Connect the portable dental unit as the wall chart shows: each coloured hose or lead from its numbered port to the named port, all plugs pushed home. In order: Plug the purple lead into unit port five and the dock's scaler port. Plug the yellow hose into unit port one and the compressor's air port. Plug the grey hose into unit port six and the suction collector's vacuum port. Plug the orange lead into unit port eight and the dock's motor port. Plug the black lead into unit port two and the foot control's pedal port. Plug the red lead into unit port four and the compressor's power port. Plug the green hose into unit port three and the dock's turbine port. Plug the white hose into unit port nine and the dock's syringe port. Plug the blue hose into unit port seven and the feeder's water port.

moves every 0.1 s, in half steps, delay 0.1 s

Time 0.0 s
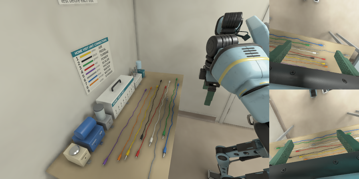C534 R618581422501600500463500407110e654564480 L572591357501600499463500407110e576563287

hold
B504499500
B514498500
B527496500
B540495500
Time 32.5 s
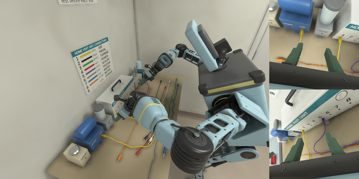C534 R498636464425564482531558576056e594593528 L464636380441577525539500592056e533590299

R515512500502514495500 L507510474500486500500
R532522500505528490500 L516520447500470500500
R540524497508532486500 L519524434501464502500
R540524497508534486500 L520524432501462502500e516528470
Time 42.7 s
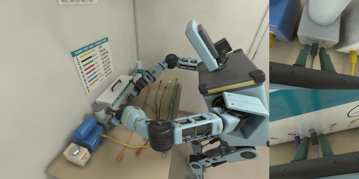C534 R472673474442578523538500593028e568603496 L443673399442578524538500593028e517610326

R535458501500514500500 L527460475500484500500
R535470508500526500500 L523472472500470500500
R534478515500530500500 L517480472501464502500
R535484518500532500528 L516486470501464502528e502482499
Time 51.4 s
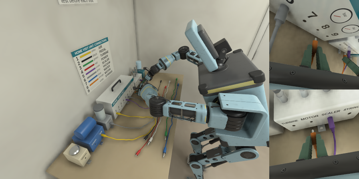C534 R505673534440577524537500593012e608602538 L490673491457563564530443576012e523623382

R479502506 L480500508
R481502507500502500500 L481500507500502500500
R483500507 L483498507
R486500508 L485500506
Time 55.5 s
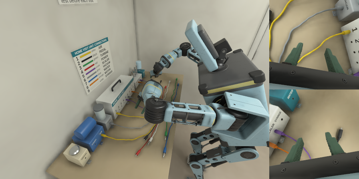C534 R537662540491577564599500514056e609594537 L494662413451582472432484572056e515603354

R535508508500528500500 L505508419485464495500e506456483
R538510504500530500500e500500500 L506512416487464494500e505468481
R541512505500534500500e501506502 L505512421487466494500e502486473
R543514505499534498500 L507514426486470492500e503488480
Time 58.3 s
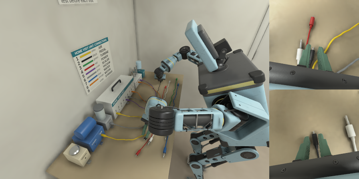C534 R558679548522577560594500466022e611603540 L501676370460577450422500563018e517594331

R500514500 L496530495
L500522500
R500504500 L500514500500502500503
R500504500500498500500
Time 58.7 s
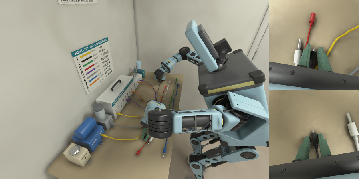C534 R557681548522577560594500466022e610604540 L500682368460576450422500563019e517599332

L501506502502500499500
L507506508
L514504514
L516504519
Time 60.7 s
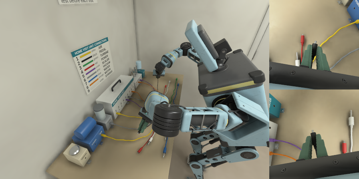C534 R545659532499580560599509489012e610593537 L494659368450574455438506578012e521587325

R435466418494470511500e464478473 L449466473492522497500e517500450
R433474417494470513500e463480472 L446472472491522499500e514510454
R432478415494470513500e460486470 L445478470491524499500e516514453
R432484415494472511500e458492469 L445482470493522498500e515522456
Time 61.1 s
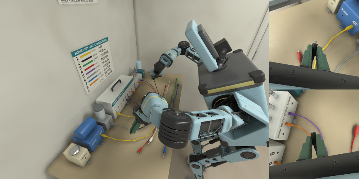C534 R530652513479582554598518511012e602589532 L482652362444573460454512588012e525586315

R433486417494472513500e457496467 L443486471493522498500e513530456
R434488414494470513500e459498467 L443490471493522498500e512530461
R433492412494470513500e458502465 L443494469493522498500e514524464
R434496414494472513500e461506466 L445496470493522498500
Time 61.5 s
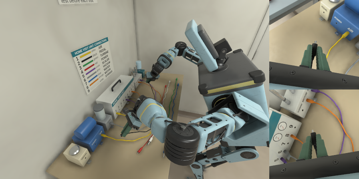C534 R515649494461581544591527531012e592587524 L469649356439571466469518593012e528592305

R433498412494470511500e459508462 L443496471493524498500
R433500412494470513500 L443500471495522498500
R433504412494472513500 L443504471495522498500
R433508412494472513500 L445510470493522498500
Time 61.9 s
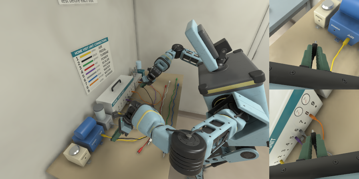C534 R501649474445578530579537549012e583589515 L457649349435571474486523596012e531594300

R433510412494470513500e463518456 L445512470493524498500
R434514414494470513500 L446514472493524498500e504522488
R434520414494470513500 L445520470493524498500e501524491
R435524416494470513500 L446526472493524498500
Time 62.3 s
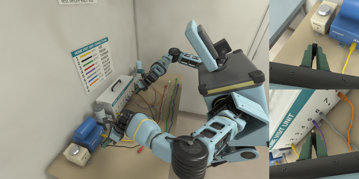C534 R486652455434574513563545563012e574594505 L444652342432570482504529596012e532598297

R439536421494472513500 L447536476493524498500
R440544423494472513500 L450544477493524498500
R443556432494470513500 L453556480492526497500
R448566443494472511500 L458566486492528497500
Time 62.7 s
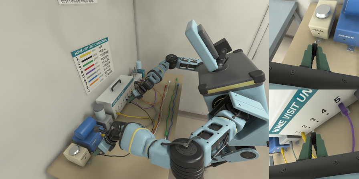C534 R472660437426567495543553573012e567604495 L433660336430571490521534592012e531602297

R459566467497480508500 L468564495493522498500
R473558487498488505500 L478556500496512500500
R488534498 L490534502500506500500
R496512501
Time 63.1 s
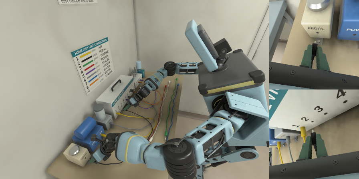C534 R464673430424563483531557576012e564616487 L426673335430571497534538586012e528607301

L501500502500500500500
L501500502
R501502502
hold
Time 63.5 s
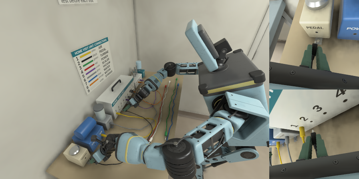C534 R464673430424563483530557576012e564617487 L426674335430571497534537586012e527608302

R494502502 L494500502
R483500505500502500500 L483500505
R477500507 L477500507500502500500
R481500507 L479500506
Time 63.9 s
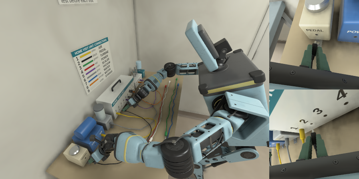C534 R462673431424563483531557576012e563617485 L424674336430571497534537586012e526608303

R485500506 L483500507
R484500508 L486498508
R484500508 L485498506
R483500507 L483500507e489496521
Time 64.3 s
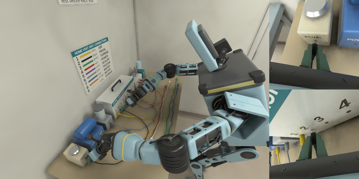C534 R458673432424563483531557576012e563618483 L420674337430571497535537586012e524609307

R480502508 L478502509
R476502510 L476502510
R476502510 L476502510
R480502508
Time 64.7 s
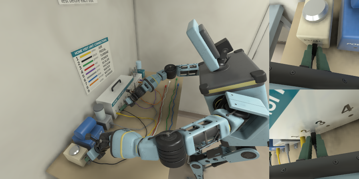C534 R456673433425564483531557576012e562619480 L418673338431572497535537586012e522609311

L483502507
hold
hold
R493502503 L491502504501500502500
R498500501500500500510 L497502499500500500514
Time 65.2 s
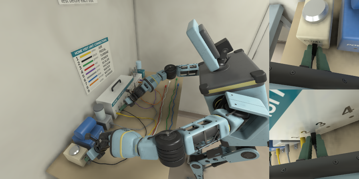C534 R456673433425564483531557576012e562620480 L418673338431572497535537586012e522609312

R500500500
L500502500
hold
R504496500 L506496498
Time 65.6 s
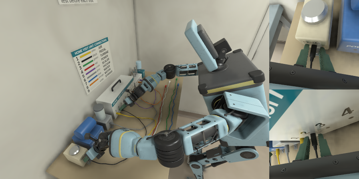C534 R456673433425564483531557576022e562619481 L417674338431572497535537586026e522608311

R522480506500502500500e505470530 L519480499
R543460517502506499500 L537460501500496500500
R563456529502516495500 L552454501505484502500
R573464538504528488500 L559462503510474503500
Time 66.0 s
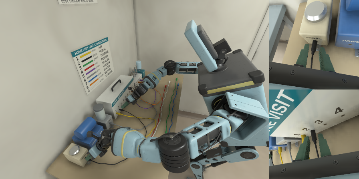C534 R463668436425564486534556575022e564613487 L423668338431572495532537587026e525606306

R576474545505534485500 L561474502510470503500
R577482549505534485534 L559482503510470503530
R579488553505534485500e519460531 L558486505510470503500e517488483
R580490555507536484500 L559488509508472503500
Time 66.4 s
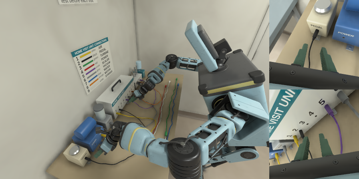C534 R480662446431572506557549566033e568604497 L437662339431571486512530595040e530603299

R578492557507536484500 L558492510507474502500
R578496557507534484500 L555496508509474501500
R577496560507534484500 L553496509508474503500
R577498560507536484500e518478525 L552498512508474503500
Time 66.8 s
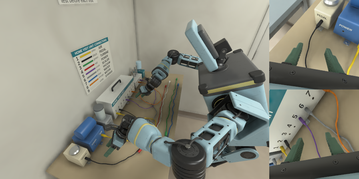C534 R497661458443578526577539550056e572597503 L450660341434571477492524597056e532602296

R580500561505536485500e518480523 L553500514507476502500
R575500561505534485500e520484524 L551500514507478502500e498496505
R576502562507534484500e520488524 L549502515507476502500e493500509
R579504564507536484500e521492526 L551504514507476502500e492502512
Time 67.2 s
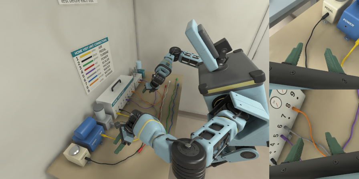C534 R514661472460581542591529530056e577593509 L461660344438572469474518595056e532601296

R577502564507536484500e524492527 L550500517507476502500e491498510
R577506564506536483500e524498529 L550504517507476502500e490496513
R576506562507536484500e524500529 L549508520507476502500e489498515
R576508562507534484500e527502530 L550508519508476503500e486502518
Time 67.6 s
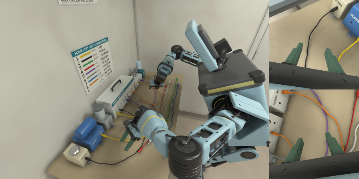C534 R530661486482582554598518505056e582592516 L472661348443573462456512589056e530601299

R576510562505534485500e530504533 L552510518509476501500e490500517
R575510561505536485500 L552512518509476501500
R575514559507536484500 L555514519508474503500
R573518555507534484500e528492523 L557520519508472503500
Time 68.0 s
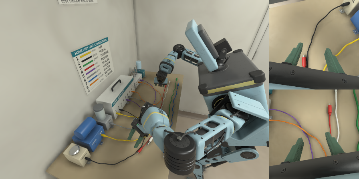C534 R547663499506580559598508480056e589593523 L484663352449575457440506580056e527601303

R570522552506530487500e526488518 L556524517509474501500
R559522541505524490500e526504522 L553524516509478501500
R536516525502514493500e517510517 L533516508504486500500
R512504508501506497500e503502503 L510506503
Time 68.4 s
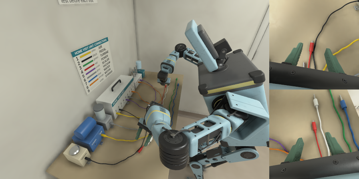C534 R560667509524577559592501462056e595593528 L495668355456577453427500569056e524604308

R500500500
R499500498500500500500 L498502501500500500500
L500500500
R500502504500500500464 L503502501500500500460
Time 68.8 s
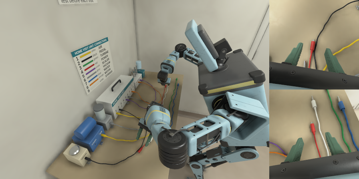C534 R562668510526577559591500459056e595593529 L496669355457577452426500567056e524604309

R505510517 L509516512500500500460
R511518534500498500500 L516534519500500500460
R512522542 L515542518500500500472
R514524542 L509542512
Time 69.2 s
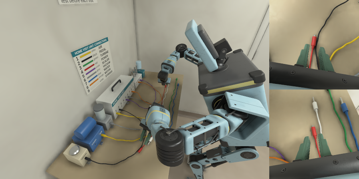C534 R563671515526577559592500460020e598594531 L499673358457577452426500567018e522606311

R512532532 L505536507
R509538522 L503530503e495506509
R505536513 L501522502
R502530506 L500514500500500500510
